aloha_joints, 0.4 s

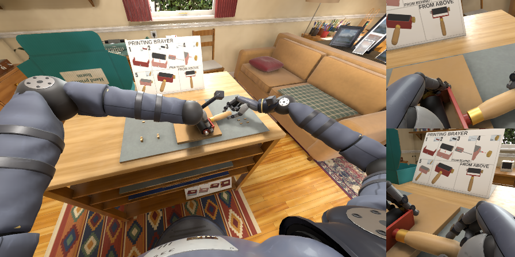R joints 40 66 -44 98 118 -37 -8, 548 -238 56, 1 69 -73, 91 29 29, 11, tips 15 28 124, 15 65 125, 7 43 70, -10 40 62, -21 40 57. L joints 98 8 -106 102 47 -67 132, 525 -122 52, 12 -46 -88, -97 -24 -1, 96, tips 17 23 118, 23 -105 124, 6 -99 127, -11 -109 120, -27 -102 103. Torso joints 613. Head -8 49. Camera 115 -11 465, 66 -9 -75, -14 -99 0
[1.718, 0.145, -1.856, 1.783, 0.826, -1.169, 2.307, 1.00, 0.017, 0.023, 0.118, 0.023, -0.105, 0.124, 0.006, -0.099, 0.127, -0.011, -0.109, 0.120, -0.027, -0.102, 0.103, 0.705, 1.159, -0.776, 1.714, 2.057, -0.650, -0.144, 0.12, 0.015, 0.028, 0.124, 0.015, 0.065, 0.125, 0.007, 0.043, 0.070, -0.010, 0.040, 0.062, -0.021, 0.040, 0.057, 0.613, -0.144, 0.850]

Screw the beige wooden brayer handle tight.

[1.710, 0.144, -1.859, 1.776, 0.831, -1.164, 2.308, 0.99, 0.013, 0.003, 0.123, 0.020, -0.079, 0.129, 0.004, -0.097, 0.127, -0.011, -0.099, 0.123, -0.024, -0.103, 0.103, 1.190, 0.879, -1.049, 1.323, 1.807, -1.433, 0.489, 0.00, 0.016, 0.036, 0.122, 0.017, 0.055, 0.123, 0.007, 0.043, 0.065, -0.010, 0.041, 0.058, -0.021, 0.041, 0.053, 0.613, -0.145, 0.850]
